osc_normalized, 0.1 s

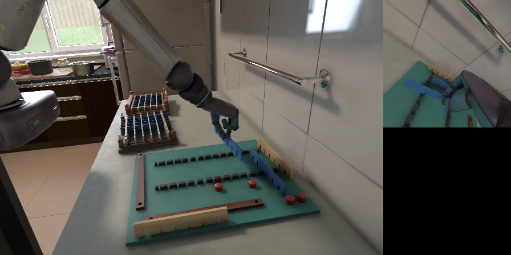R 667 2 115, 10 0 -100, 99 -5 10, 0, tips 15 38 125, 18 52 126, 6 44 68, -10 40 62, -20 39 57. Base. Camera 490 -651 437, 10 91 -40, 99 -13 -6

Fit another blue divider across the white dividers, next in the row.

[-0.077, 0.079, -0.002, -0.001, 0.003, 0.113, 1.00, 0.000, 0.000, 0.000, 0.000, 0.000, 0.000, 0.000, 0.000, 0.000, 0.000, 0.000, 0.000, 0.000, 0.000, 0.000, 0.000, 0.000, 0.000]
